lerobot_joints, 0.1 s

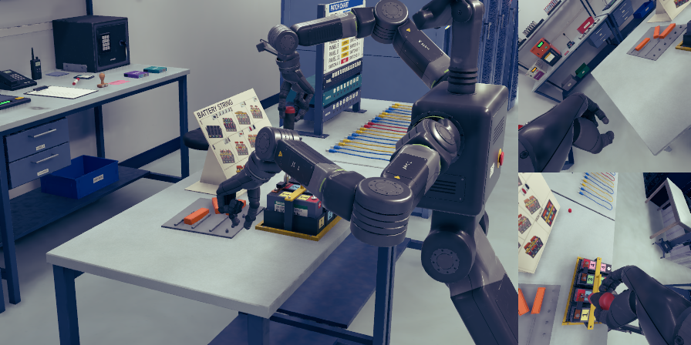R joints 130 19 -128 78 125 -97 157, 492 -161 308, 13 29 -95, -40 -86 -32, 30, tips 14 24 124, 24 69 125, 6 70 125, -10 42 56, -22 42 51. L joints 134 96 -127 128 76 -65 26, 366 372 201, 0 0 -100, -99 17 0, 6, tips 16 -32 124, 16 -62 126, 6 -43 74, -10 -40 66, -22 -39 59. Torso joints 374. Base. Camera -306 1658 792, 42 -85 -31, -90 -44 0
{"right_j1.pos": 130.0, "right_j2.pos": 18.6, "right_j3.pos": -128.3, "right_j4.pos": 77.8, "right_j5.pos": 125.0, "right_j6.pos": -96.7, "right_j7.pos": 157.0, "right_grip.pos": 32, "right_thumb_x.pos": 14.5, "right_thumb_y.pos": 24.2, "right_thumb_z.pos": 124.4, "right_index_x.pos": 24.0, "right_index_y.pos": 69.2, "right_index_z.pos": 125.3, "right_middle_x.pos": 5.7, "right_middle_y.pos": 69.9, "right_middle_z.pos": 125.0, "right_ring_x.pos": -10.5, "right_ring_y.pos": 42.5, "right_ring_z.pos": 56.1, "right_little_x.pos": -21.9, "right_little_y.pos": 41.7, "right_little_z.pos": 51.1, "left_j1.pos": 134.3, "left_j2.pos": 96.3, "left_j3.pos": -126.8, "left_j4.pos": 128.1, "left_j5.pos": 75.5, "left_j6.pos": -64.7, "left_j7.pos": 26.3, "left_grip.pos": 6, "left_thumb_x.pos": 15.5, "left_thumb_y.pos": -31.9, "left_thumb_z.pos": 124.0, "left_index_x.pos": 15.9, "left_index_y.pos": -62.5, "left_index_z.pos": 125.7, "left_middle_x.pos": 6.2, "left_middle_y.pos": -43.3, "left_middle_z.pos": 73.9, "left_ring_x.pos": -9.8, "left_ring_y.pos": -40.4, "left_ring_z.pos": 65.6, "left_little_x.pos": -21.6, "left_little_y.pos": -39.3, "left_little_z.pos": 59.5, "t1.pos": 373.7, "forward.pos": 0.0, "left.pos": 0.0, "turn_left.pos": 0.0}

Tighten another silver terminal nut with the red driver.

{"right_j1.pos": 130.3, "right_j2.pos": 21.6, "right_j3.pos": -125.7, "right_j4.pos": 82.8, "right_j5.pos": 116.1, "right_j6.pos": -92.9, "right_j7.pos": 134.4, "right_grip.pos": 39, "right_thumb_x.pos": 14.4, "right_thumb_y.pos": 20.4, "right_thumb_z.pos": 124.4, "right_index_x.pos": 24.0, "right_index_y.pos": 72.1, "right_index_z.pos": 125.3, "right_middle_x.pos": 5.7, "right_middle_y.pos": 72.8, "right_middle_z.pos": 125.0, "right_ring_x.pos": -10.2, "right_ring_y.pos": 42.4, "right_ring_z.pos": 56.2, "right_little_x.pos": -21.2, "right_little_y.pos": 40.9, "right_little_z.pos": 51.7, "left_j1.pos": 134.2, "left_j2.pos": 96.3, "left_j3.pos": -126.9, "left_j4.pos": 128.1, "left_j5.pos": 75.4, "left_j6.pos": -64.5, "left_j7.pos": 26.4, "left_grip.pos": 6, "left_thumb_x.pos": 15.4, "left_thumb_y.pos": -31.7, "left_thumb_z.pos": 124.0, "left_index_x.pos": 15.8, "left_index_y.pos": -62.4, "left_index_z.pos": 125.7, "left_middle_x.pos": 6.1, "left_middle_y.pos": -43.3, "left_middle_z.pos": 74.0, "left_ring_x.pos": -9.8, "left_ring_y.pos": -40.4, "left_ring_z.pos": 65.6, "left_little_x.pos": -21.1, "left_little_y.pos": -39.4, "left_little_z.pos": 58.8, "t1.pos": 375.0, "forward.pos": 0.1, "left.pos": 0.1, "turn_left.pos": 0.0}
